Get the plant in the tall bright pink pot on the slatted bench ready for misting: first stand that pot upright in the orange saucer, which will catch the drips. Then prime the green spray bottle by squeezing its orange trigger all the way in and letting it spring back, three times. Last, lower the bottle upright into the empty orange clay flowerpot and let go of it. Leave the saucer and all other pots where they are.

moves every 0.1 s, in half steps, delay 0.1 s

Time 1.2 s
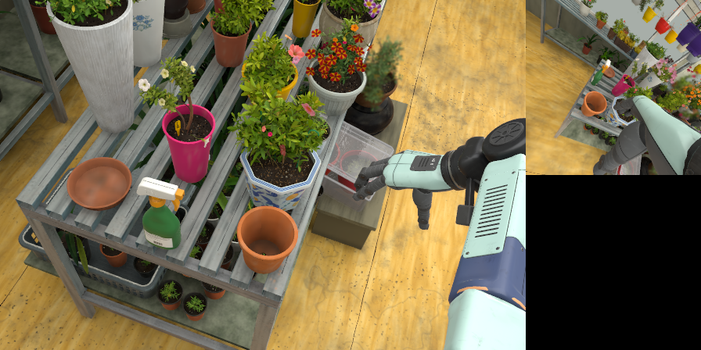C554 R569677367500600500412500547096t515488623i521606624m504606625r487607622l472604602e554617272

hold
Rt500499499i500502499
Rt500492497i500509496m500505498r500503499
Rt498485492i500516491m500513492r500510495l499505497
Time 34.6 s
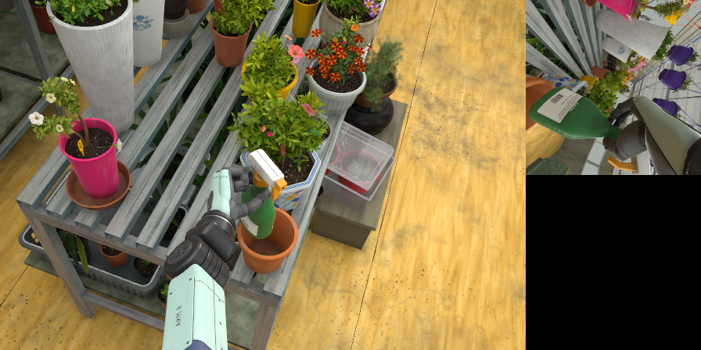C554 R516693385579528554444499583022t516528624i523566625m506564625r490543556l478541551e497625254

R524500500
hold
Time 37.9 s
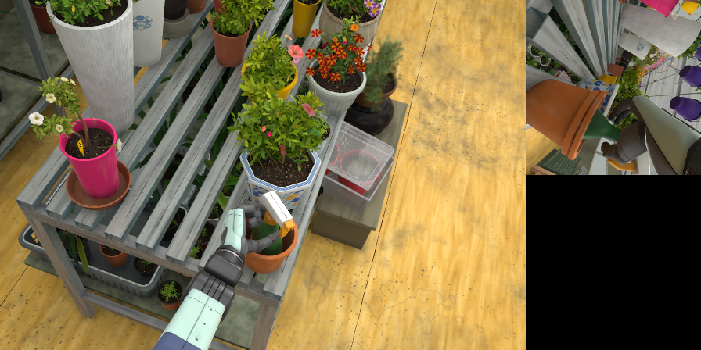C554 R521724384582530549449499586042t515518624i524576626m506576625r490541563l478540558e480639268

R466500479r500500502l500500501
R451496471t500494500i500505500m500505500
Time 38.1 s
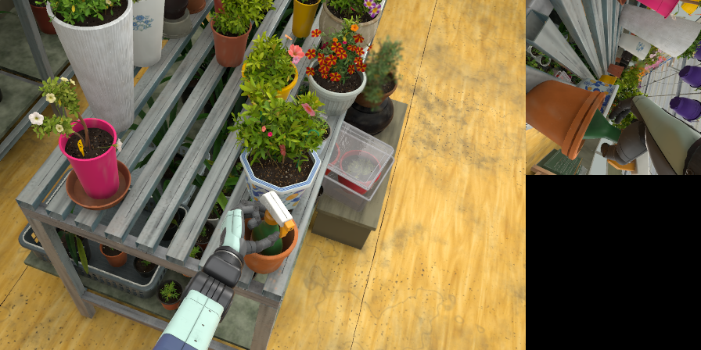C554 R520724383582530549449499586045t515517624i524577626m506577625r490541564l478540558e479639268

R436486462t500483500i500517500m500517500
R430478458t500473499i500524500m500528500
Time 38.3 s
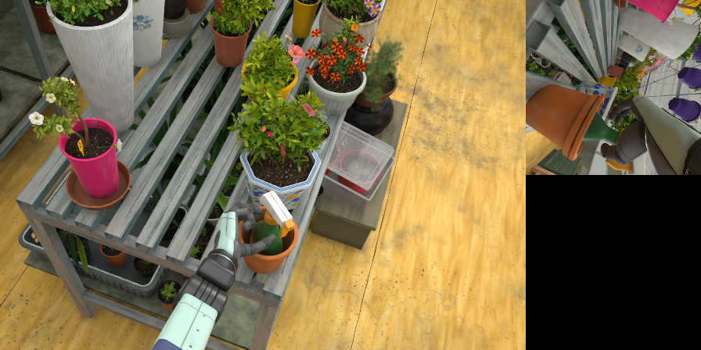C554 R517724381582530549449499586047t515516624i524578626m506578626r490541565l478540559e479639265

R431472459t500477498i500520499l501499501e510482444
R439472463e514482451
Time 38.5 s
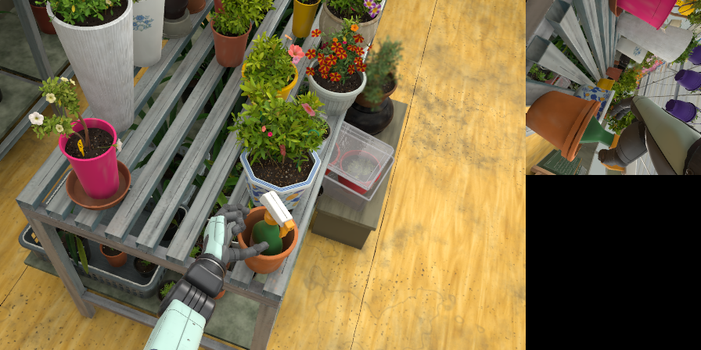C554 R511723378582530549449499586076t515502625i524593626m506593626r490541565l478540559e479638261

R455476472i500505498
R469484482i500504499
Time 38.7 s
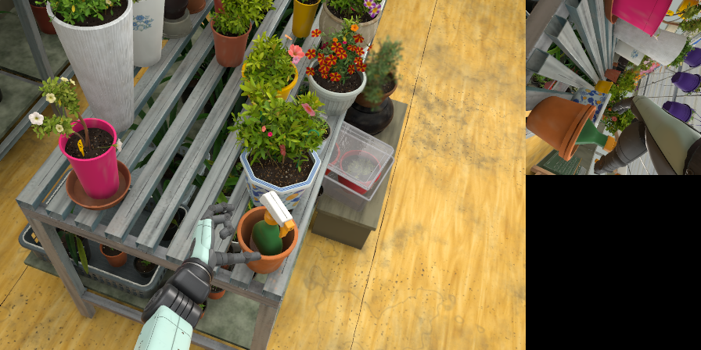C554 R505720374582530549449499586096t515489623i524602625m506606626r490541566l479539560e481636255

R481490490
R490496495
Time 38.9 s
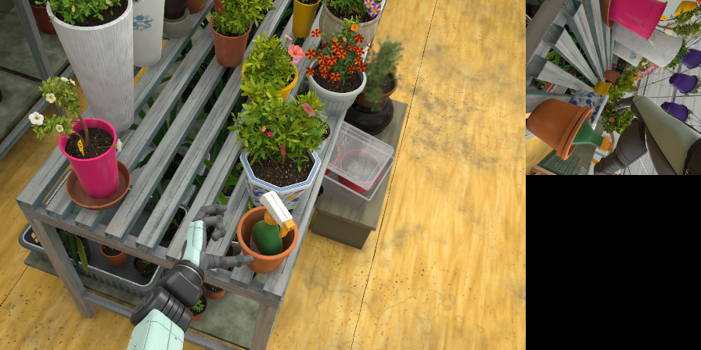C554 R503719373582530549449499586096t515488623i524606624m506606626r490541566l479539560e481635254

hold
hold
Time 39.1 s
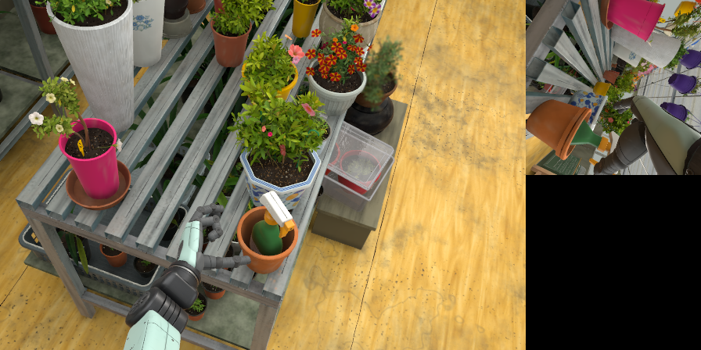C554 R502718372582530549449499586096t515488623i524606624m506606626r490541566l479539560e481635254

hold
hold
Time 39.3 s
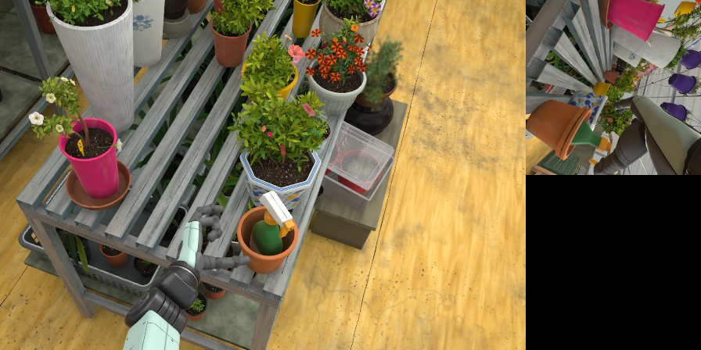C554 R502718372582530549449499586096t515488623i524606624m506606626r490541566l479539560e482635254

hold
hold
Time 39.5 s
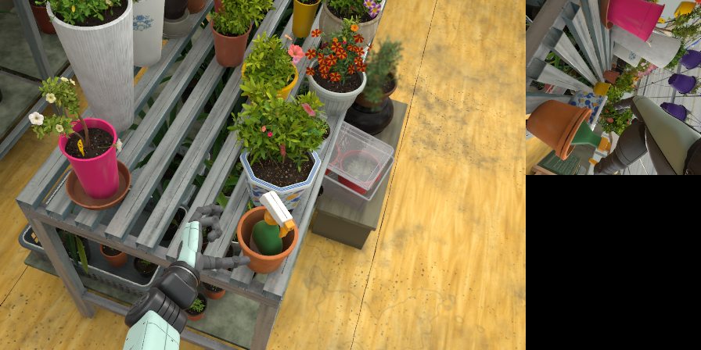C554 R502718372582530549449499586096t515488623i524606624m506606626r490541566l479539560e481635254

hold
hold
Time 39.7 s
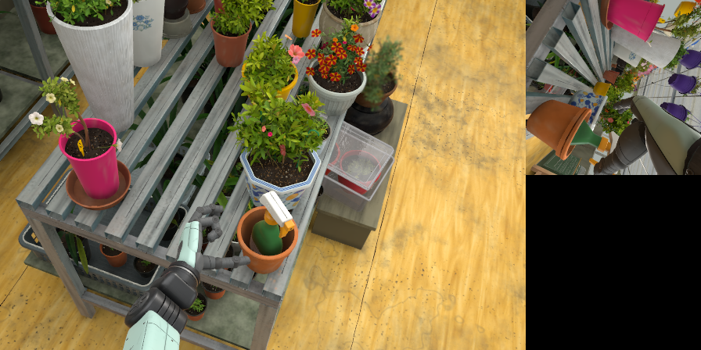C554 R502718372582530549449499586096t515488623i524606624m506606626r490541566l479539560e481635254

hold
hold
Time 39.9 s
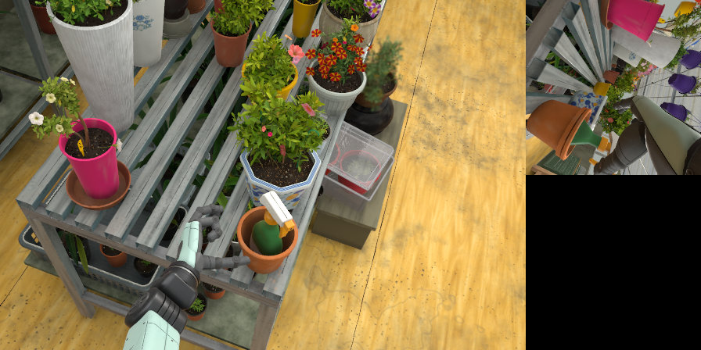C554 R502718372582530549449499586096t515488623i524606624m506606626r490541566l479539560e481635254

done
